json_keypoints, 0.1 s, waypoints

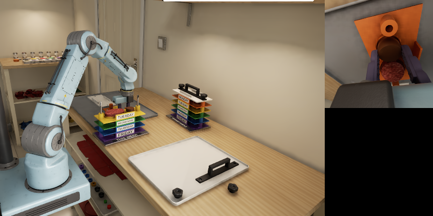R 527 233 42, -1 0 -100, -100 0 1, 37. Base. Camera -85 -870 546, 57 74 -36, 80 -59 6
{"arm": {"points": [529.0, 232.8, 161.5, 555.9, 232.7, 41.2, 499.1, 232.6, 41.9]}, "base": [0.0, 0.0, 0.000]}

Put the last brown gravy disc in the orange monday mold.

{"arm": {"points": [527.7, 232.0, 151.5, 561.0, 232.4, 31.5, 494.0, 232.9, 31.6]}, "base": [0.0, -0.3, 0.000]}
